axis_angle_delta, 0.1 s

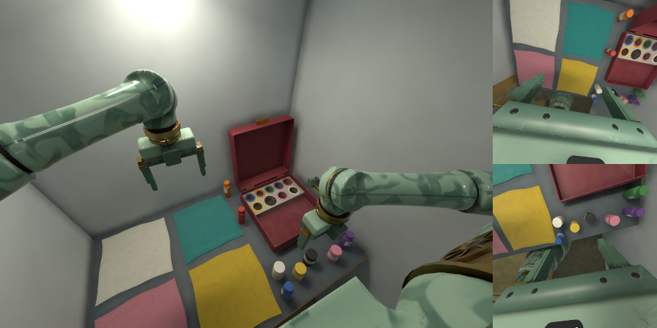R 245 -314 279, 4 0 -100, 1 -100 0, 85. L 474 -27 425, 0 0 -100, 0 -100 0, 110. Camera 97 -36 768, 68 -32 -66, -43 -90 0

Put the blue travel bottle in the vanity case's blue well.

right position: -0.3 1.4 -3.7; rotation: 0.20 -0.96 0.20 2.5; gripper: 7.6
